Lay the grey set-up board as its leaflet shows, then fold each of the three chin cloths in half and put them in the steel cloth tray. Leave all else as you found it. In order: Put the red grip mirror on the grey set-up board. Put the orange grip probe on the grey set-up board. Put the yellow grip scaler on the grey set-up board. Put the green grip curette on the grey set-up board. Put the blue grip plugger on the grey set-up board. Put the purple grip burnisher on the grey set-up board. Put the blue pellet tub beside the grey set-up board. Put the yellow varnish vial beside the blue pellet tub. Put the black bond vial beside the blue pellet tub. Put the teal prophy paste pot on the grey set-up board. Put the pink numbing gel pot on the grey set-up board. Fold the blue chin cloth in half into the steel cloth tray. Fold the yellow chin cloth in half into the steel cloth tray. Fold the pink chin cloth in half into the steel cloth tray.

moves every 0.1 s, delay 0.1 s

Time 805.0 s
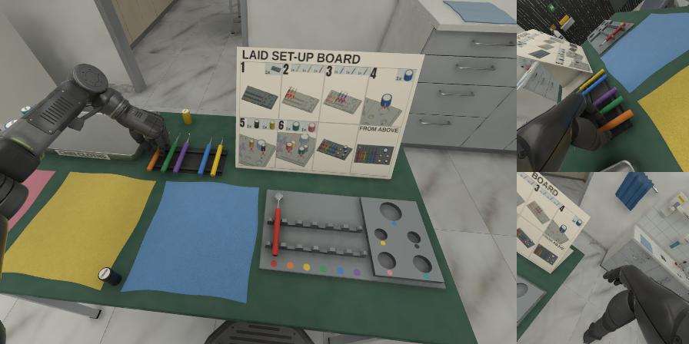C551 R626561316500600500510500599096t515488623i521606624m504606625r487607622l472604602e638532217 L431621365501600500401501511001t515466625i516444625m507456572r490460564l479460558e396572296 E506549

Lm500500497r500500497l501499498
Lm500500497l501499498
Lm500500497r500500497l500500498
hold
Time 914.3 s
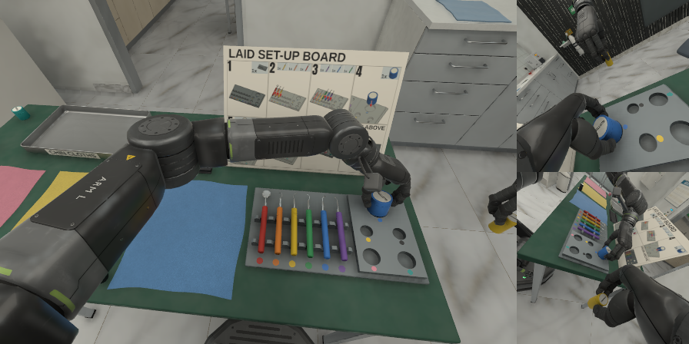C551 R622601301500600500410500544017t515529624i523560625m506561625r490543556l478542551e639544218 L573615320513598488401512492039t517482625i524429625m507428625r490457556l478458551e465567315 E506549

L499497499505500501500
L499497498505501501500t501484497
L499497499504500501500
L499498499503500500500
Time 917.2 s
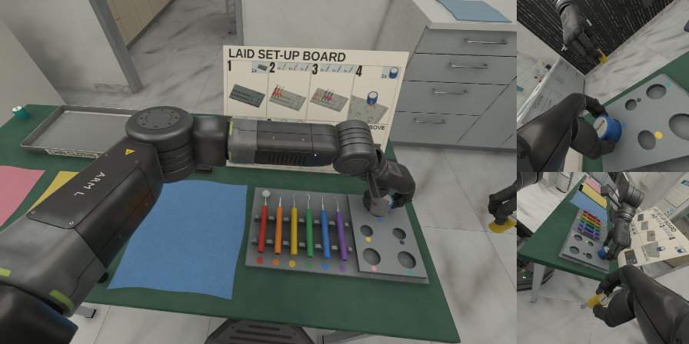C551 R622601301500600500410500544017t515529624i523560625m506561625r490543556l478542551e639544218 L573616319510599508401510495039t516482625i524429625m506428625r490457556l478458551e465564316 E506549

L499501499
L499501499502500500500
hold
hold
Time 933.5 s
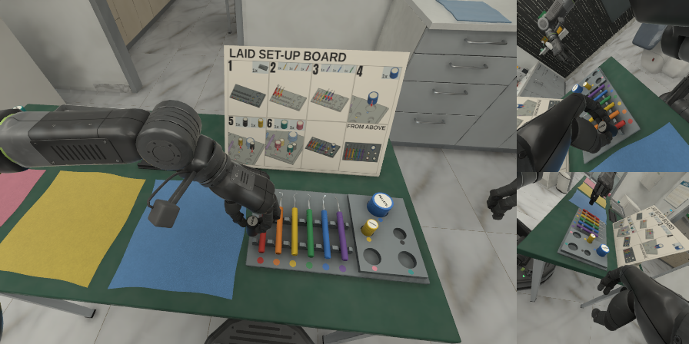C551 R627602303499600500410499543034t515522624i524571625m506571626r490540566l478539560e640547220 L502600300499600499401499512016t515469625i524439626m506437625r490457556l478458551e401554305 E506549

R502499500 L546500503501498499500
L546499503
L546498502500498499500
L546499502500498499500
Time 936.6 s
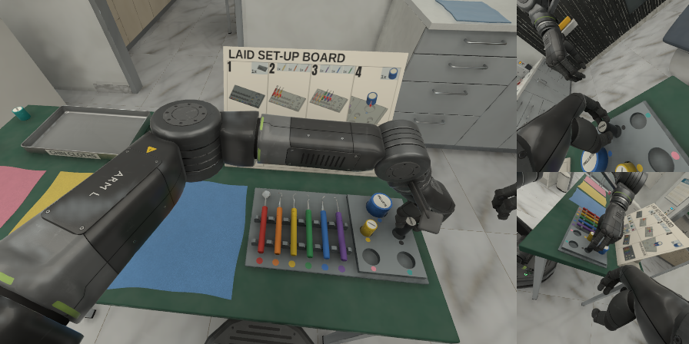C551 R628602303500600499410500544034t515522624i524571625m506571626r490540566l478539560e640547221 L580610304500600499400500502016t516469625i524439625m506437625r490457556l478458551e477559313 E506549

L498500497
L498501497t500486496
L498501498
L499501499
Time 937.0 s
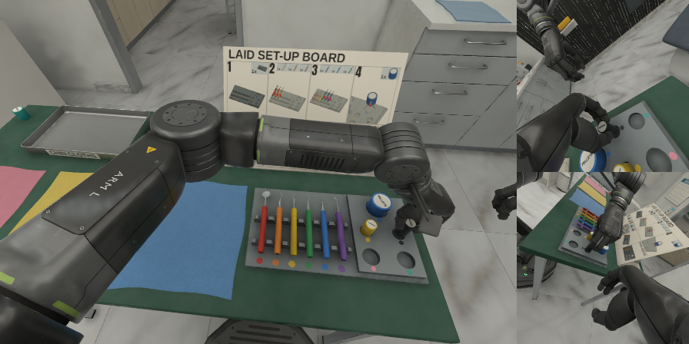C551 R628602303500600499410500544034t515522624i524571625m506571626r490540566l478539560e640547221 L580611303500600500400500502016t515469625i524439625m506437625r490457556l478458551e477560313 E506549

L499501499
hold
Lt501487496i499507498
Lt501490497i499505499m500505498
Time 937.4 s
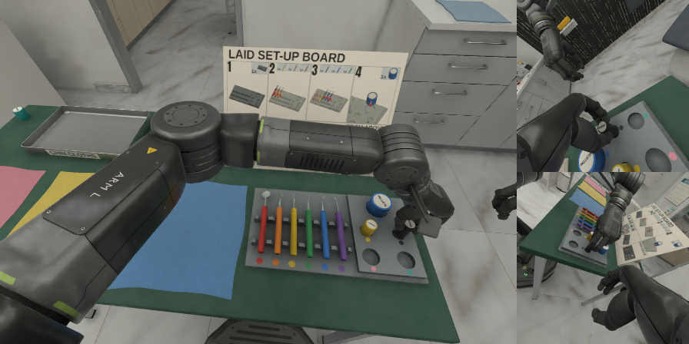C551 R628602303500600499410500544034t515522624i524571625m506571626r490540566l478539560e640547221 L580611303500600499400500502016t515469625i524439625m506437625r490457556l478458551e477560313 E506549

hold
hold
hold
L498500500
hold
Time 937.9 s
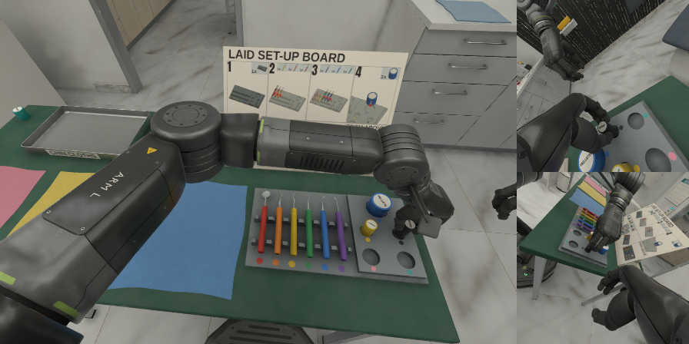C551 R628602303500600499410500544034t515522624i524571625m506571626r490540566l478539560e640547221 L580611303500600499400500502017t515469625i524439626m507437625r490457556l478458551e477560313 E506549

L498501499
L499501499
L499502499
hold
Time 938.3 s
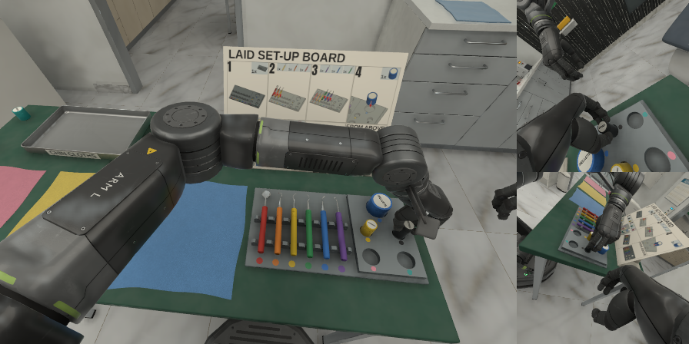C551 R628602303500600499410500544034t515522624i524571625m506571626r490540566l478539560e640547221 L579612303500600499400500502017t515469625i524439626m507437625r490457556l478458551e477560313 E506549

L499501500
L499500500
hold
hold
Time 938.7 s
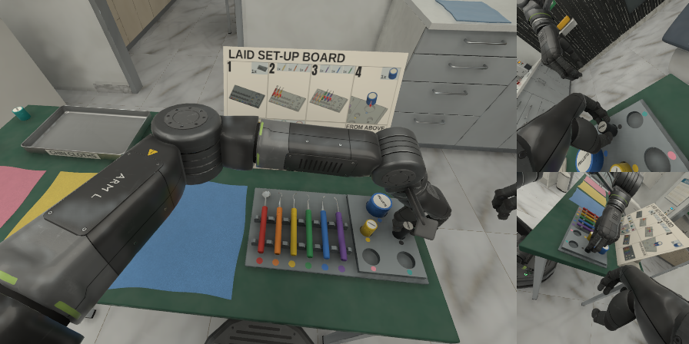C551 R628602303500600499410500544034t515522624i524571625m506571626r490540566l478539560e640547221 L579613303500600499400500502017t515469625i524439626m507437625r490457556l478458551e477561313 E506549

L499499499
L499500499
L499502499
L499503500
L499503500
L499502500
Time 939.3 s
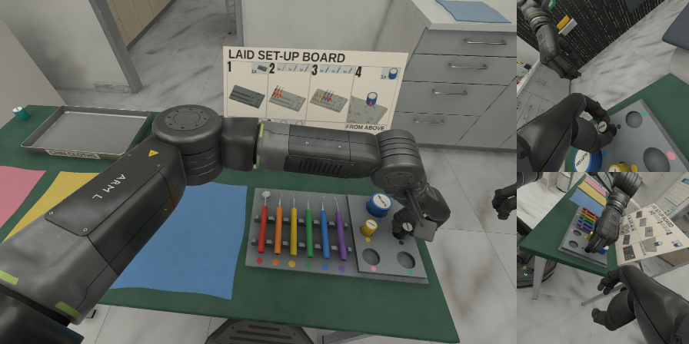C551 R628602303500600499410500544034t515522624i524571625m506571626r490540566l478539560e640547221 L579614303500600499400500502017t515469625i524439626m507437625r490457556l478458551e477562312 E506549

hold
L499500499
hold
hold
hold
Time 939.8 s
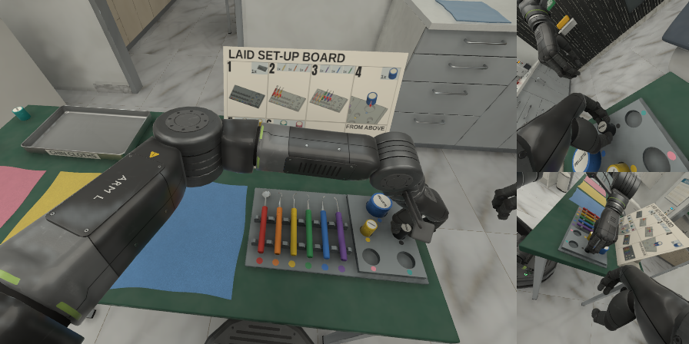C551 R628602303500600499410500544034t515522624i524571625m506571626r490540566l478539560e640547221 L579615303500600499400500502017t515469625i524439626m507437625r490457556l478458551e477562312 E506549

Lt501495499i499503499m500503499
Lt500501500i500501500m500501500
Li500499500m500499500
Lt500501500i500498500m500498500
Lt500501500i500497500m500497500
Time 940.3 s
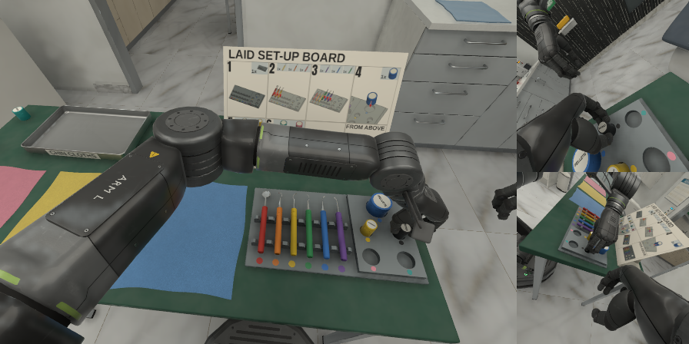C551 R628602303500600499410500544034t515522624i524571625m506571626r490540566l478539560e640547221 L579615303500600499400500502019t515472625i524438626m507437625r490457556l478458551e477562312 E506549

Lt500502500i500497500m500497500
Lt500507500i500491500m500493500r500502503l501502502
L499499500t500506500i500493500m500495500r500501503l500501503
Lr500502506l501502505
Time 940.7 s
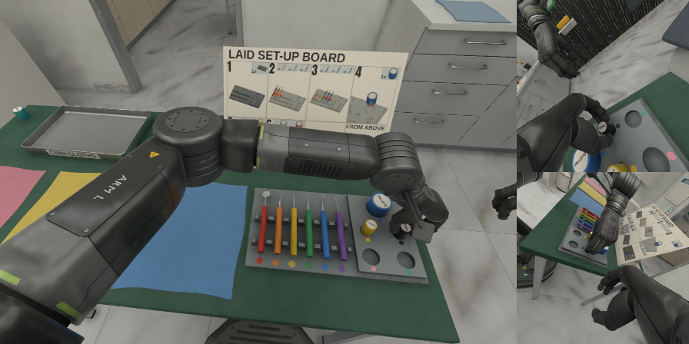C551 R628602303500600499410500544034t515522624i524571625m506571626r490540566l478539560e640547221 L579615303500600499400500502027t515474625i524433626m507432625r490457557l478458551e477562312 E506549

Lt500501500r500500504l500501504
Lr500500502
Lr500500502l500500502
hold
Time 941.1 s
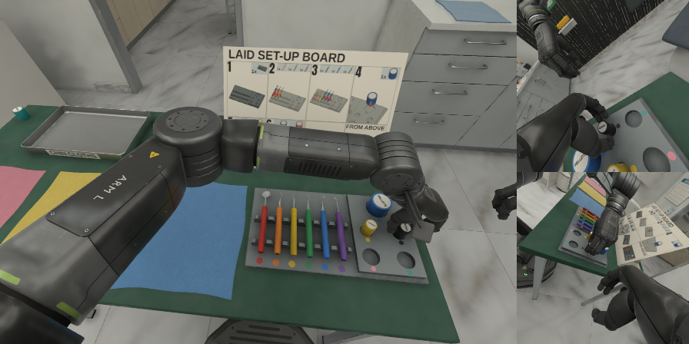C551 R628602303500600499410500544034t515522624i524571625m506571626r490540566l478539560e640547221 L579615303500600499400500502035t515478625i524429626m507429625r490459563l478460557e477562312 E506549

Lr500500502l501500502
Lr500500502
hold
Lr500501501
Rt500494500i500506500m500506499 L499495499t500504500i500496500m500495500r500501501l500501501
Rt500491500i500509500m500509499 L499489499t500508500i500491500m500491500
Ri500508500m500508500 L497478500
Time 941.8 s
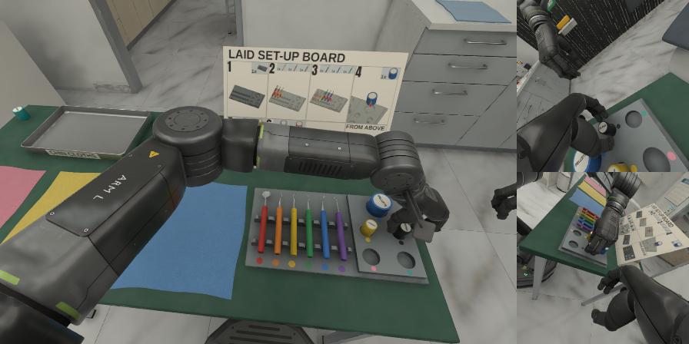C551 R628602303500600499410500544041t515519624i524574625m506575625r490540566l478539560e640547221 L579614303500600499400500502039t515480625i524426626m507426625r490460566l479461560e477562312 E506549

L494466501
L484466503500498500500
L468478508500495501500e472484511
L454490511500493501500e460489512
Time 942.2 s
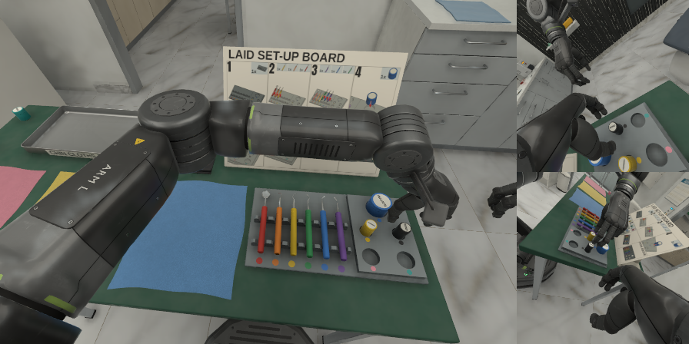C551 R628602303500600499410500544052t515513624i524580625m506581625r490540566l478539560e639547221 L575602304500600500400500500051t515486625i524420626m507420625r490460566l479461560e474556314 E506549

L448497513500493500500e452494511
R496498500 L447498513500493500500
R492499501500501500500 L447500512500493501500
R485498503501502500500 L448498512500493501500
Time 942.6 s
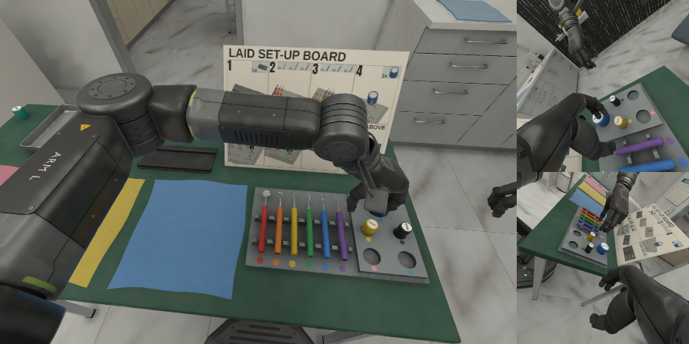C551 R628601303500600499410500544052t515513624i524580625m506581625r490540566l478539560e640547221 L554600309500600500401500489051t515486625i524420626m507420625r490460566l479461560e455553319 E506549

R475499505501502500500 L448498512499493500500
R467498506500503500500 L447498512499493500500
R463498508500504500500 L446499513500492500500e450496490
R463498508500504500500 L448499513500492501500
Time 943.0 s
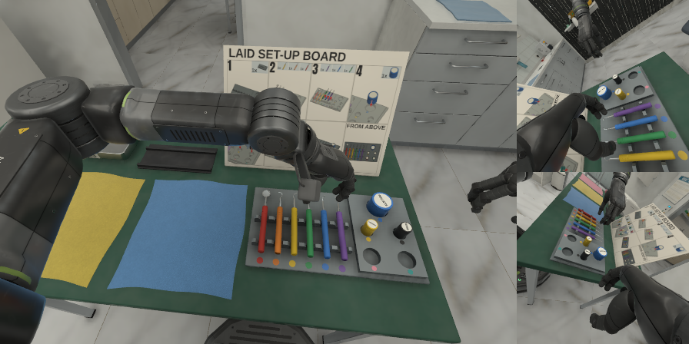C551 R617601305500600499412500547052t515513624i524580625m506581625r490540566l478539560e640547221 L533600315501600500402501479051t515486625i524420626m507420625r490460566l479461560e432553318 E506549

R464498508501503500500 L448499512500493501500
R464498508501503500500 L448499512500493501500
R463498508500503500500 L447499512500493500500
R463498507500504500500 L448499513500493500500
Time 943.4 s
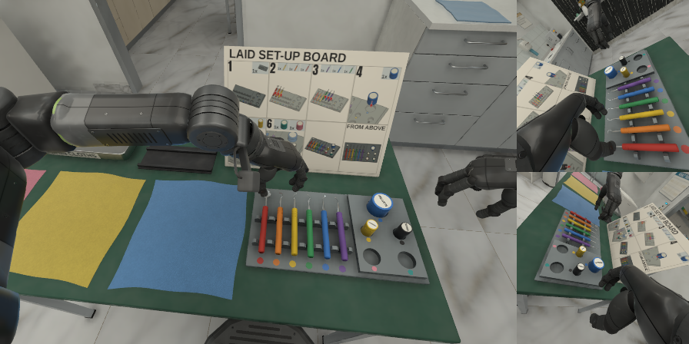C551 R602601309500600500414500552052t515513624i524580625m506581625r490540566l478539560e640551224 L511600320500600500405500468051t515486625i524420626m507420625r490460566l479461560e412553311 E506549

R464498507500504500500 L449499515500493500500e459496472
R464497508501503500500e498512518 L451499520500491501500
R464498508501503500500e497514520 L455499526500488501500
R463498508501503500500e496517521 L458500532499485500500
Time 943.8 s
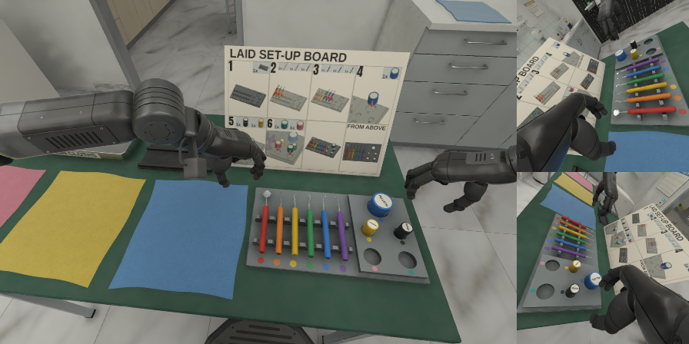C551 R588600313500600500417500556052t515513624i524580625m506581625r490540566l478539560e640557230 L491600328500600500410500457051t515486625i524420626m507420625r490460566l479461560e394552299 E506549

R463499508500504501500e494519524 L459501536499484500500
R464498508500504501500e493517525 L460501536500485500500
R464499508500503500500 L460501536501485501500
R466498507501503500500 L462501533501486501500
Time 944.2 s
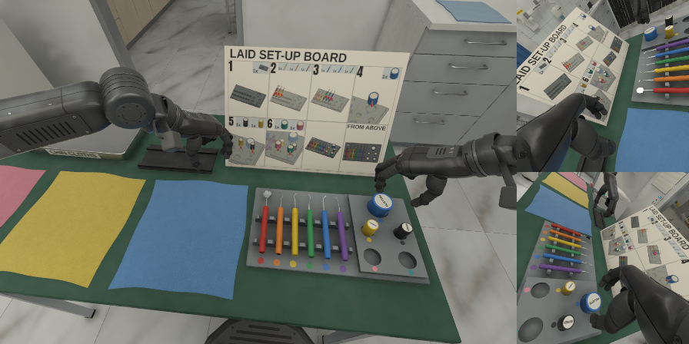C551 R573600316500600500420500560052t515513624i524580625m506581625r490540566l478539560e638565240 L474601342500600500422500438051t515486625i524420626m507420625r490460566l479461560e386551291 E506549

R471498506500503500500 L468501528500488500500
R477498504500502500500 L476500522500490500500
R485499503500501500500 L484499514500493500500
R492499501 L491499507
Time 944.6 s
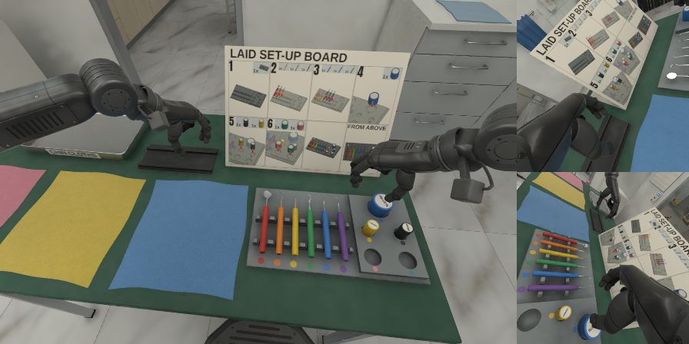C551 R562600319500600500422500563052t515513624i524580625m506581625r490540566l478539560e634571250 L462601353500600499433500426051t515486625i524420626m507420625r490460566l479461560e384552288 E506549

hold
hold
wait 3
R501500499 L501499499
L502499499
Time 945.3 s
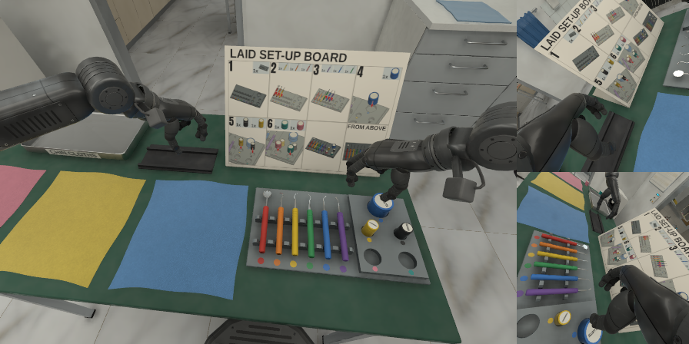C551 R560600319500600500422500563052t515513624i524580625m506581625r490540566l478539560e633572252 L460601355500600500434500425051t515486625i524420626m507420625r490460566l479461560e383552288 E506549

R501500499
hold
hold
hold
